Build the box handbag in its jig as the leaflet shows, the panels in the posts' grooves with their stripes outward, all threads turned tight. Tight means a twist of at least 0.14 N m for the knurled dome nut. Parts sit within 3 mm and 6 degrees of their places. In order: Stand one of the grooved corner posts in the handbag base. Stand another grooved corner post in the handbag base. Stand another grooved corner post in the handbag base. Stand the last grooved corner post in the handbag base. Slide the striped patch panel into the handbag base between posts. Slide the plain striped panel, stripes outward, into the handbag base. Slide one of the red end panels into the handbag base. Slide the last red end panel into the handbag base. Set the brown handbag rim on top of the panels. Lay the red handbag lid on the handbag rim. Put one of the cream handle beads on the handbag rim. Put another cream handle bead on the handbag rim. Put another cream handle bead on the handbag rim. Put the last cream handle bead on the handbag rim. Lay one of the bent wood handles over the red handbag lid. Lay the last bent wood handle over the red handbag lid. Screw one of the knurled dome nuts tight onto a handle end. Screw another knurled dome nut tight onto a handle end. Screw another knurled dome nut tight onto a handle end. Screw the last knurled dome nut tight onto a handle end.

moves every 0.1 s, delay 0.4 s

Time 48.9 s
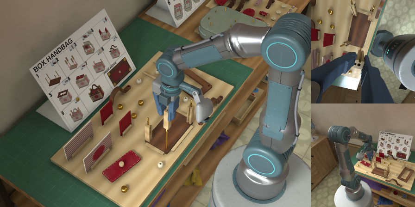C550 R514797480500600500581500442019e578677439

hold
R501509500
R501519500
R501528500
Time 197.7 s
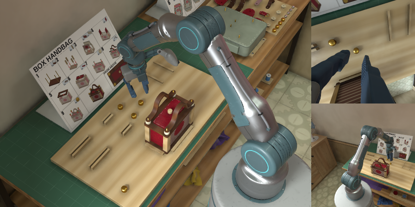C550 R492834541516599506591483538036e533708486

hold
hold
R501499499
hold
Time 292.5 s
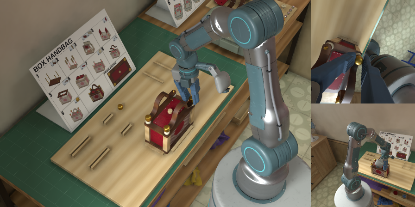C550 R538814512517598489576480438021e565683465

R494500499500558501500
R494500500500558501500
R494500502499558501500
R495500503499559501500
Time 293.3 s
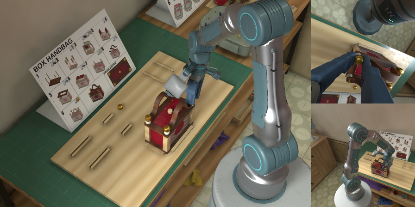C550 R534814512486598484435479427021e572682464

R500500506500556501500
R502500506500554501500
R502500505501550500500
R503500504501546500500
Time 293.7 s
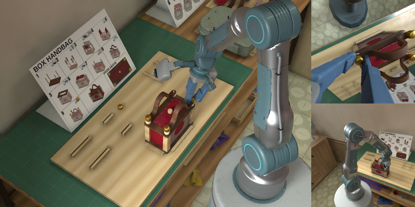C550 R533814514478598499402478496021e575680458

R503501503501544500500
R504500502501543501500
R505500502501543501500
R504500501501535501500
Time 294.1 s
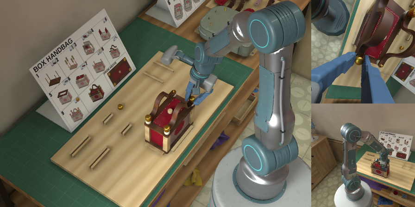C550 R533814516483598513423478560021e575679454

R503500500501520500500
hold
hold
hold
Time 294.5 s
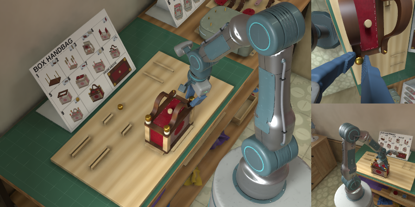C550 R535814517492597521467478592021e574679453

R501501500500500500510
R501501500500500500504
hold
R501500499
R500498498499496500500
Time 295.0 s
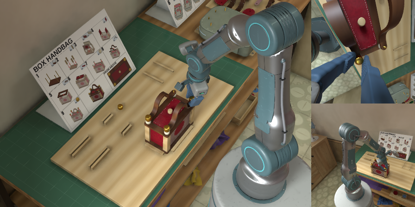C550 R535814517493597521472478594021e574679453

R499495498497489499500
R497493498496478498500
R496494498497463498500
R496496496499453499500
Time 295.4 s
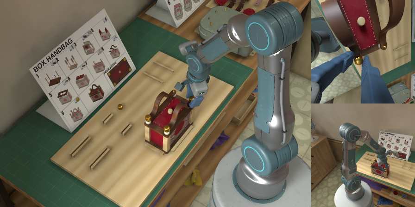C550 R535814517493598521471478593025e574679453

R496497495500448500500
R497498494500446500500
R498499493500444500500
R499499492500442500500
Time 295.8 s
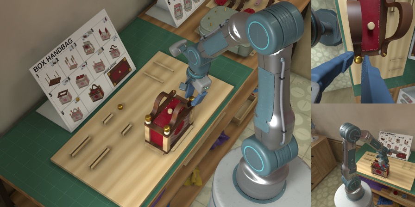C550 R533813517489599512432483572025e574679454

R500499492500440500500
R502499493500440500500
R504499493499440500500
R505499493499441500500
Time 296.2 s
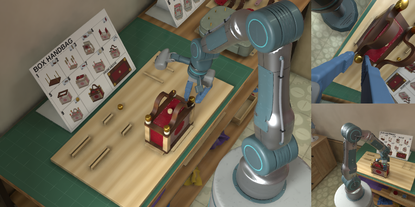C550 R532812514484599502401484504025e574679456

R506499494500441500500
R506499495500440499500
R507499497500440499500
R507499499500441499500
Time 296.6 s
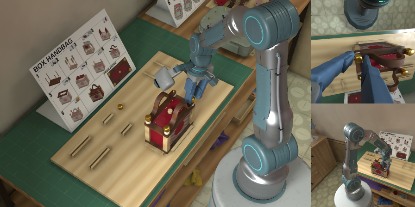C550 R533812512488599490431484430025e573681460

R508500500500441499500
R508500501500441499500
R507499503500441499500
R505499504500441499500
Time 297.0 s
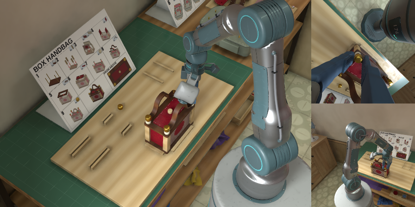C550 R536812511500599485506485401025e570682462

R504500505501441500500
R503501505501443500500
R502502504501455499500
R500503502500470499475
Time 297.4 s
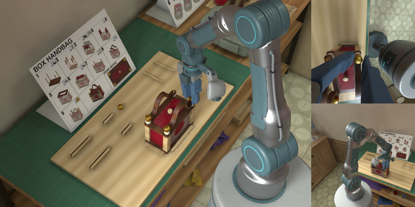C550 R538812512512599491577485438025e568682462

R499502501500485500500
hold
hold
R500499499500503500500
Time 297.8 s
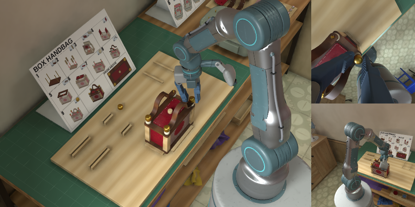C550 R539814514516599500599484496025e567682460

R500499497500521500500
R499499495500542500500
R498499494500555500500
R497499494500557500500
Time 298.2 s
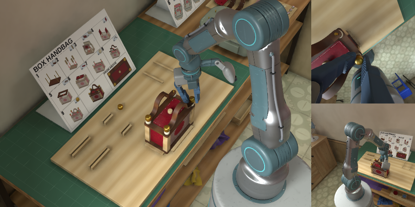C550 R539814514516599501599484500020e567682460

R496499495500558501500
R496499496500558501500
R495499497500557501500
R494499498500557501500
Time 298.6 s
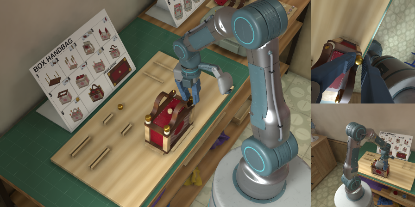C550 R538814512513599491577485439020e567682463

R494499499500557501500
R494499500500558501500
R495499501500558500500
R495499503500558500500
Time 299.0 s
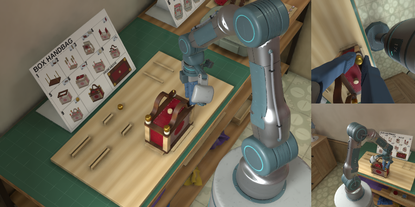C550 R536814511501599485510485402020e569682464

R496499503500557500500
R497499504501557501500
R498499505501557501500
R500499505500557501500
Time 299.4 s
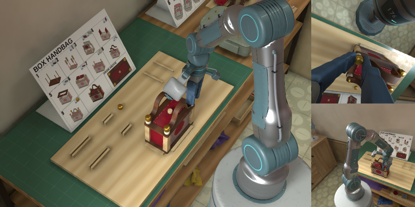C550 R534814512490599488435484425020e571681462

R501499505500557501500
R502499505500557500500
R503499504500555500500
R504499503500552500500
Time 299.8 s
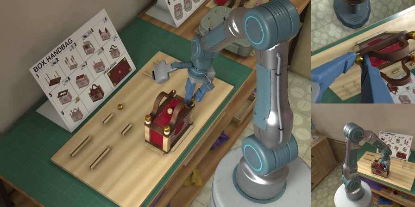C550 R533814514483599500402484494020e574680458

R505499503500551500500
R505499502500550500500
R505499501500543500500
R503499500500525500500
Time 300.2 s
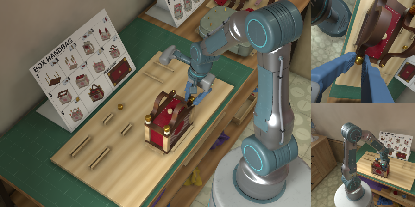C550 R533814516487599511425483564020e574679455

R501499499500509500500
hold
hold
R501499499500500500510
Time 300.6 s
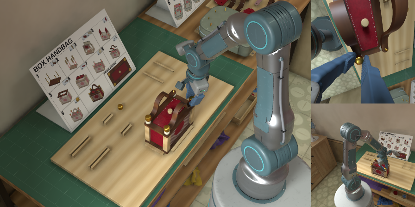C550 R535814517495599516471483594020e573679454

R501499499500500500505
hold
hold
hold
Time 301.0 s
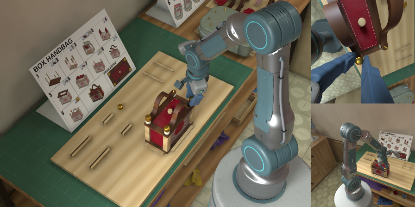C550 R535814517495599516472483595021e573679454

R500497499500494500500
R498496499500486500500
R497495499500471500500
R496495498500458500500
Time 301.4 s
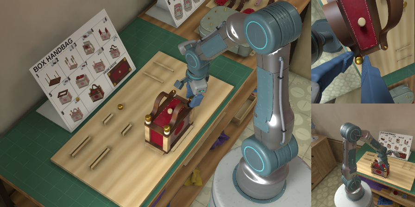C550 R535814517495599516472483595025e573679454

R496496496500450500500
R496498494500447500500
R497499493500445500500
R498499493500443501500
